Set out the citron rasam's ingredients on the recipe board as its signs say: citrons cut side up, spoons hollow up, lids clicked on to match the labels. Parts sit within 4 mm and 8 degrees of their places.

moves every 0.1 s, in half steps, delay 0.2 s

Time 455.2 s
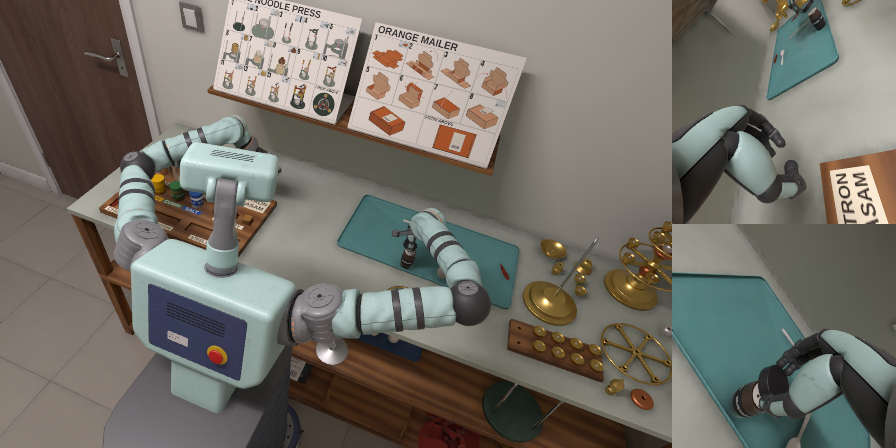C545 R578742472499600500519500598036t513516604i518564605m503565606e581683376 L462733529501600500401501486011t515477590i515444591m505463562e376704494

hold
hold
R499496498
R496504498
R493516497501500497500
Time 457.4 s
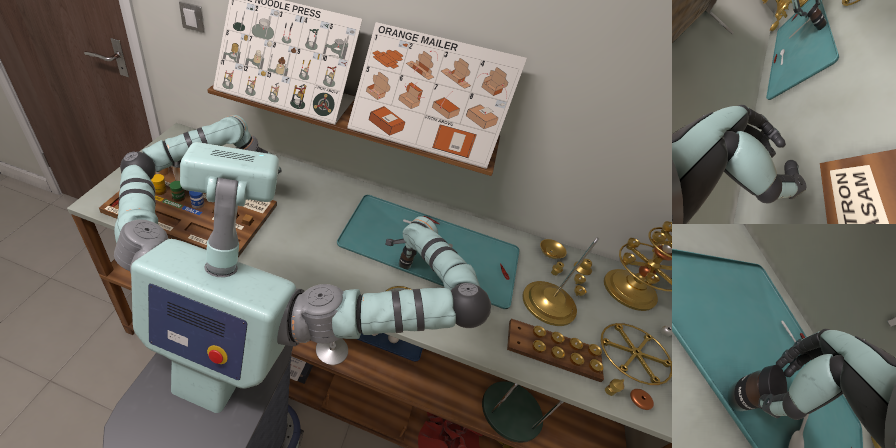C545 R576747471512599504519493598035t513516604i518564605m503563604e582685376 L462733529501600500401501486011t515477590i515444591m505463562e376704494

R496496498
R497496499502500499500
hold
hold
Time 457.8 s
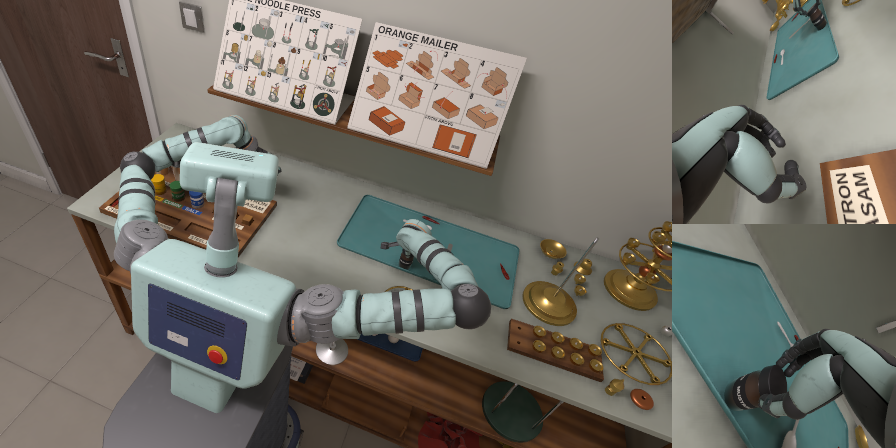C545 R576747472517598506519491598035t513516604i518564605m503563604e582685376 L462733529501600500401501486011t515477590i515444591m505463562e376704494

R496498498501500490500
R493498497501500480500
R491500497502500477500
R493500497502500477500
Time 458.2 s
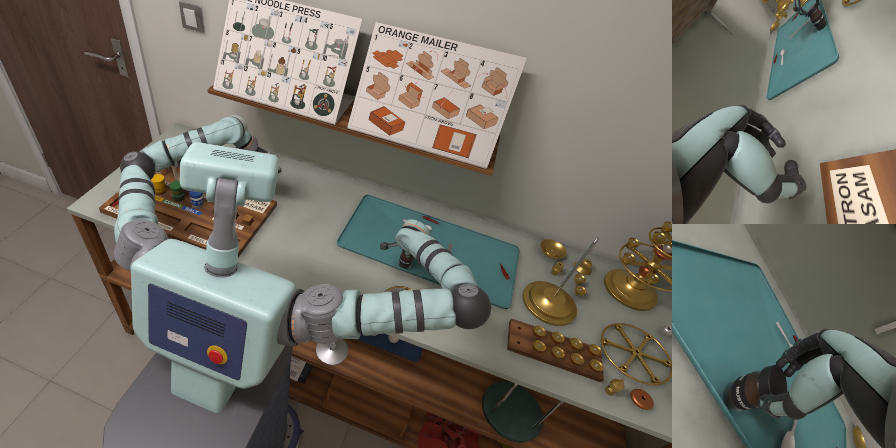C545 R576747471522597507518489598035t513516604i518564605m503563604e582685377 L462733529500600500401501486011t515477590i515444591m505463562e376704494

R496502498501500483500
R494504499501500490500
R496504498501500494500
R499502498
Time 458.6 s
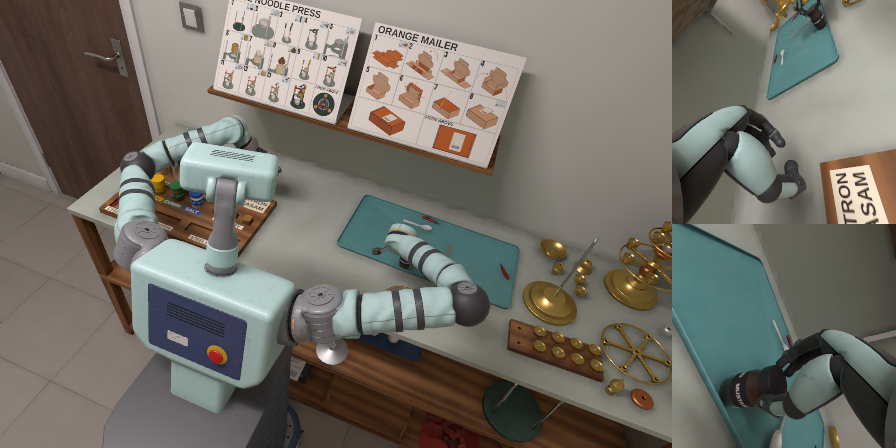C545 R575747471535593508516486598035t513516604i518564605m503563604e582686379 L462733529501600500401501486011t515477590i515444591m505463562e376704494

R499500498
hold
hold
Rt501512498i499494499m501497499
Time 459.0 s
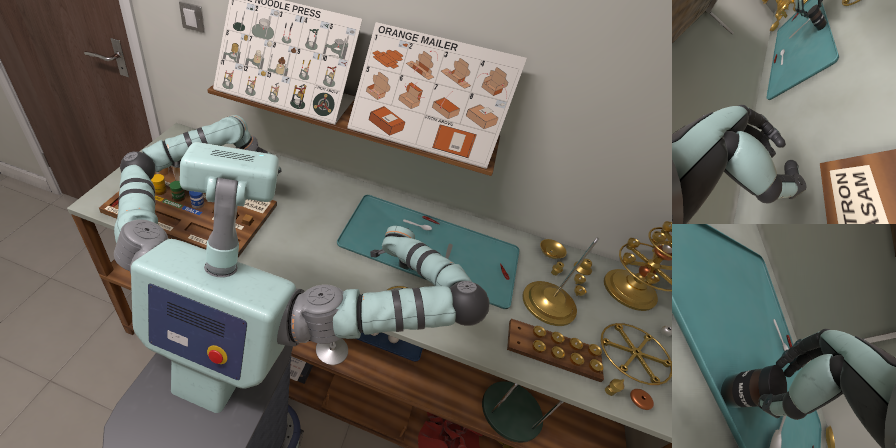C545 R575748471537593508516485598035t513516604i518564605m503563604e582686379 L462733529501600500401501486011t515477590i515444591m505463562e376704494

Rt500504500i500498500m500499500
Rt500499500i500501500m500501500
Rt500499500i500501500m500501500
Rt500498500i500501500m500502500
Rt500498500i500502500m500503500
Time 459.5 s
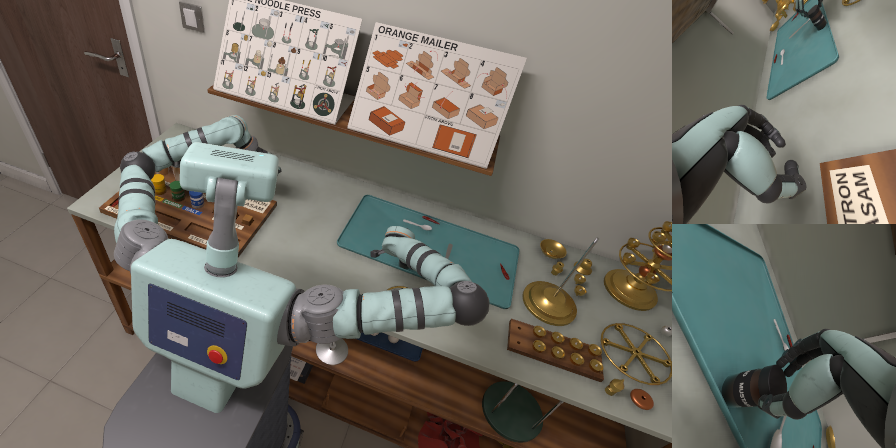C545 R575748471537593508516485598037t513515604i518565605m503563604e582686379 L462733529501600500401501486011t515477590i515444591m505463562e376704494

Rt500493500i500506500m500506500
R499498498499500503500t500492500i500507500m500508500
R502502499496498512500m500506501
R504508499494498523500
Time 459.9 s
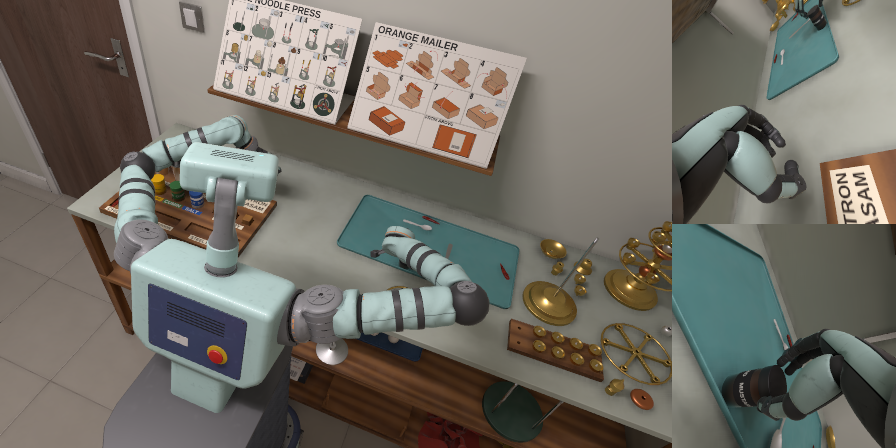C545 R575748471536593508516485598045t513511604i518569605m503568604e582686379 L462733529501600500401501486011t515477590i515444591m505463562e376704494

R507508500494498530500
R507506500493498533500m501501500
R507506500493498533500e499494506
R507508500494498530500t500504500i500497500m500497500
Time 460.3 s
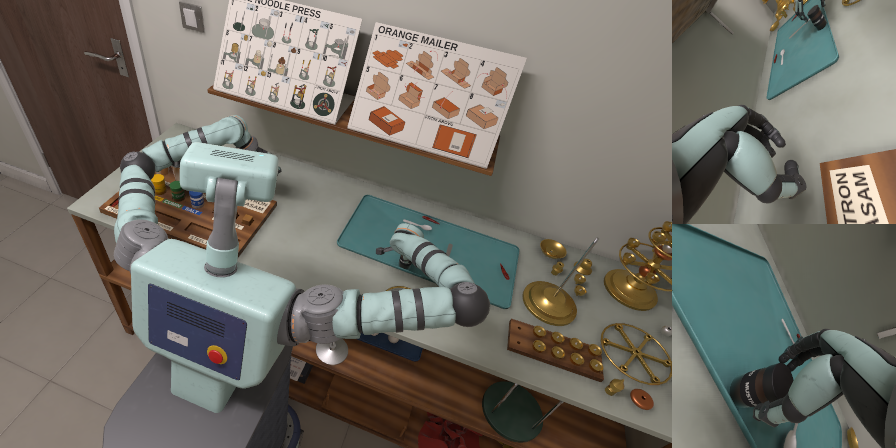C545 R576751471519598504517493598054t513506604i518573605m503573605e582686378 L462733529501600500401501486011t515477590i515444591m505463562e376704494

R503518501496498519500t500506500i500494500m500495500
R499528498498500508500
R499518498t500505500i500495500m500495500
Rt500504500i500495500m500495500
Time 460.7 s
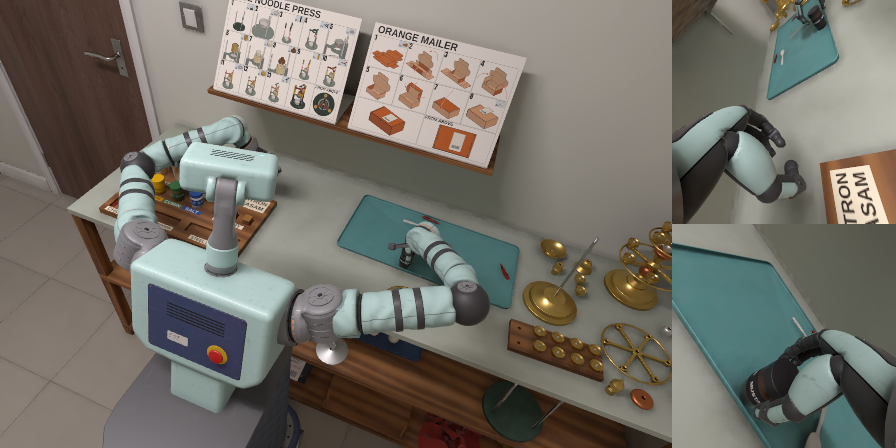C545 R577755472500600500516500599048t513509604i518569605m503570605e582686379 L462733529501600500401501486011t515477590i515444591m505463562e376703494

Rt500504500i500495500m500495500
Rt500504500i500495500m500495500
Rt500504500i500495500m500495500
Rt499501500i499500500m500495500
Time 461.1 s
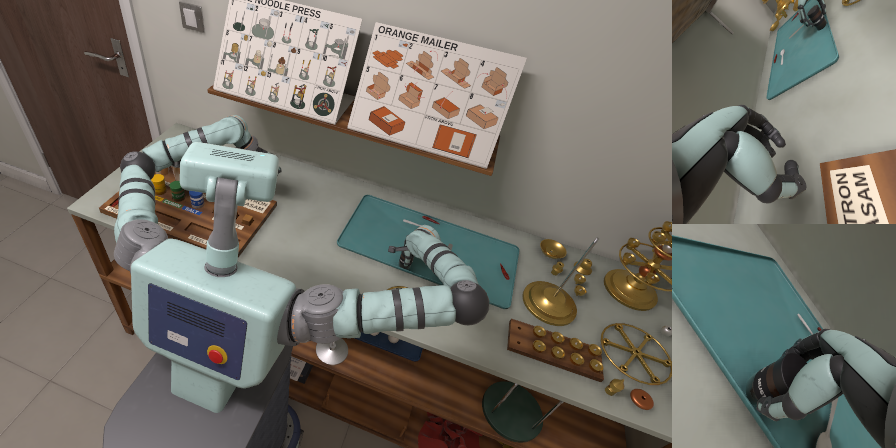C545 R577757472500600500517500599037t513514604i518564605m503564605e582686379 L462733529501600500401501486011t515477590i515444591m505463562e376703494

Rt500499500i500501500m500497500
Rt500506499i500496499m500499499
Rt501514498i500492499m500497499
hold
Ri499493499m500496499
Ri499492499m500495499
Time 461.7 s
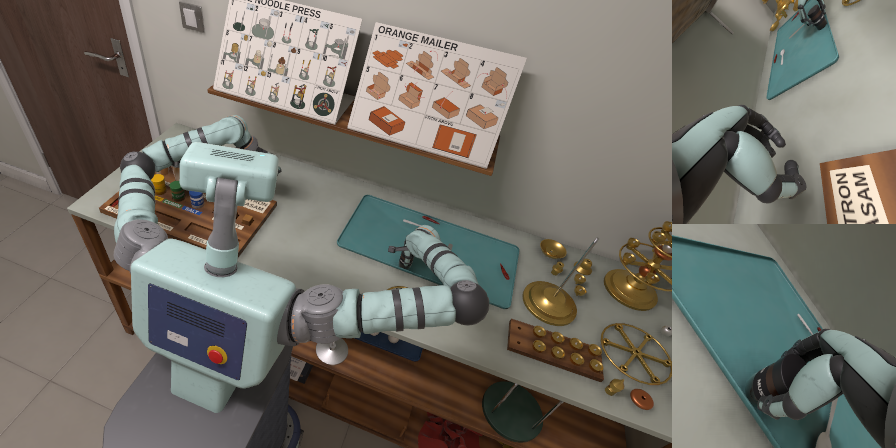C545 R577757472500600500517500599033t513516605i518561605m503561605e582686379 L462733529501600500401501486011t515477590i515444591m505463562e376703494

R499494498i500491498
R499478498t501513497i500491498
R494460499
R469448504500496500500t501514497
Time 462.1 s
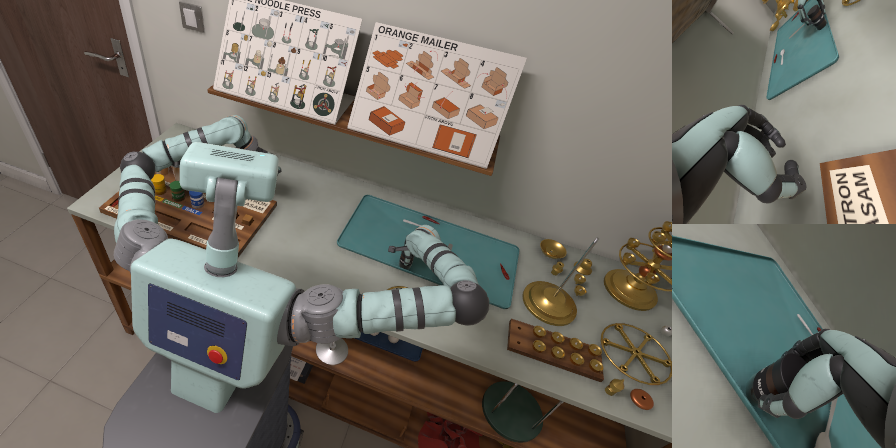C545 R577755472500600500517500599033t513516605i518561605m503561605e582686379 L462733529500600500401500486011t515477590i515444591m505463562e376703494

R443444511500490500500t501515497i499491498
R426446515500486500500t501516497i499490498m501494498
R418450518500486500500t501517497i499489498
R417454519500486500500
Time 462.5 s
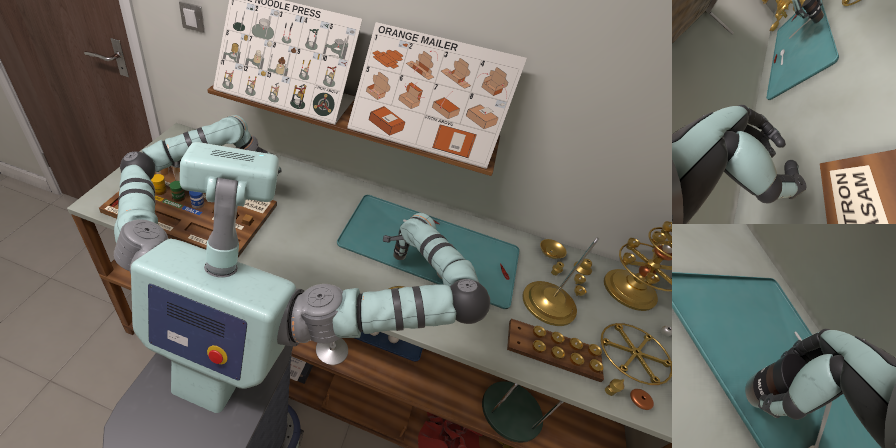C545 R564743474500600500509500600032t513516604i518561605m503561605e582684380 L462733529500600500401501486011t515477590i515444591m505463562e376703494

R417454516500484500500m500494498
R419454515500484500500e491482544
R422456516501486502500e489480545
R434462512501490502500
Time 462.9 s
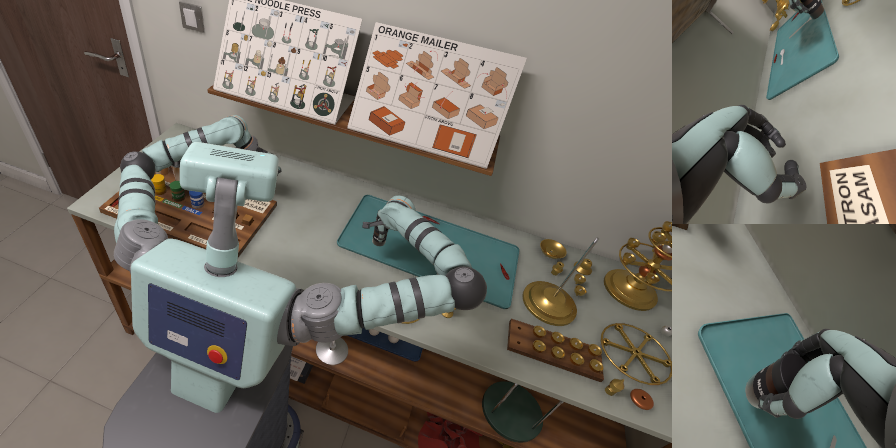C545 R546733478500600500497500600032t513516605i517561605m503560605e580680388 L462733529500600500401500486011t515477590i515444591m505463562e376703494

R453472509500494500500
R476484504500496500500
hold
hold
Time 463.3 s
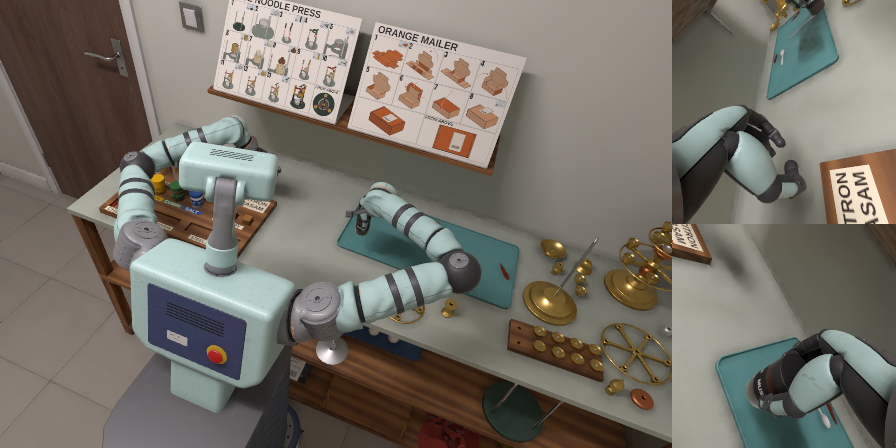C545 R538729480500600500493500600032t513516605i517561605m503560605e579678394 L462733529501600500401501486011t515477590i515444591m505463562e376703494

hold
hold
hold
B500504500
B499510500
